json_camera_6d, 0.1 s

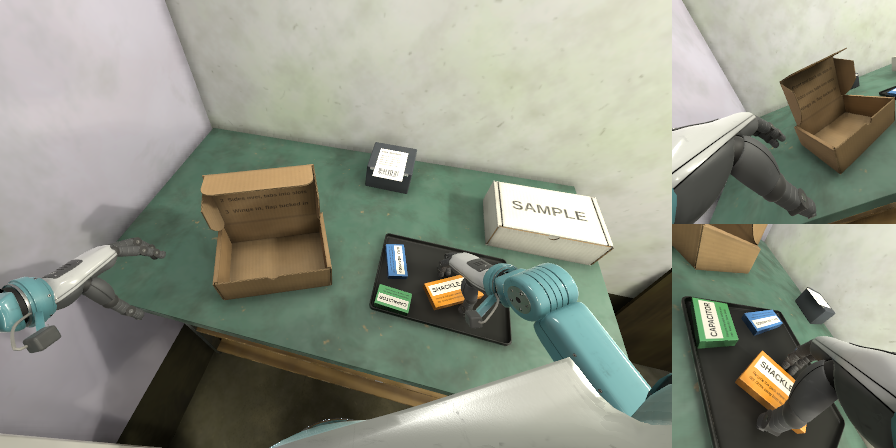R 248 139 648, 0 62 79, -25 -76 60, 71, tips 15 4 125, 21 90 125, 4 90 125. L -330 102 531, 38 42 82, -7 90 -42, 90, tips 15 6 124, 21 -100 126, 4 -99 126. Base. Head -15 52. Camera 616, 0 -62 -79
{"right": {"position": [0.248, 0.139, 0.648], "rotation": [-0.969, 0.193, -0.152, -0.246, -0.763, 0.597], "gripper": 0.071, "thumb": [0.015, 0.004, 0.125], "index": [0.021, 0.090, 0.125], "middle": [0.004, 0.090, 0.125]}, "left": {"position": [-0.330, 0.102, 0.531], "rotation": [0.921, -0.109, -0.374, -0.066, 0.903, -0.425], "gripper": 0.090, "thumb": [0.015, 0.006, 0.124], "index": [0.021, -0.100, 0.126], "middle": [0.004, -0.099, 0.126]}, "base": [0.000, 0.000, 0.000], "head": [-0.260, 0.907]}

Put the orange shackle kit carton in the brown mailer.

{"right": {"position": [0.248, 0.139, 0.648], "rotation": [-0.969, 0.193, -0.152, -0.246, -0.764, 0.597], "gripper": 0.062, "thumb": [0.015, 0.008, 0.125], "index": [0.021, 0.085, 0.125], "middle": [0.004, 0.085, 0.125]}, "left": {"position": [-0.330, 0.102, 0.531], "rotation": [0.921, -0.109, -0.374, -0.066, 0.903, -0.425], "gripper": 0.090, "thumb": [0.015, 0.006, 0.125], "index": [0.021, -0.099, 0.126], "middle": [0.004, -0.099, 0.126]}, "base": [0.000, 0.000, 0.000], "head": [-0.260, 0.907]}
